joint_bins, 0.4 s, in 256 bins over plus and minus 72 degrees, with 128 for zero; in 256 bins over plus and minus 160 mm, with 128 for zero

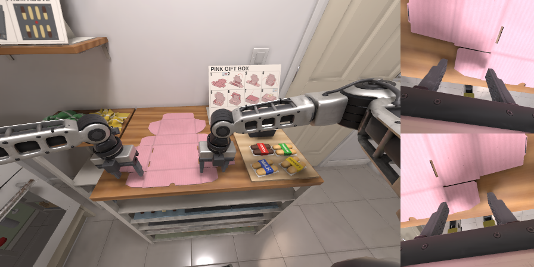R joints 89 37 -106 111 83 -71 82, 388 -107 39, 1 6 -100, -10 -99 -6, 70. L joints 86 49 -103 107 85 -73 53, 419 189 40, -1 -6 -100, -11 -99 6, 70. Torso joints 443. Base. Head -10 42. Camera 122 -15 463, 73 -13 -67, -17 -98 0

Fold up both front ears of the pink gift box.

122 126 126 123 123 132 128 162 122 125 126 124 124 133 128 162 128 128 128 128 128 128
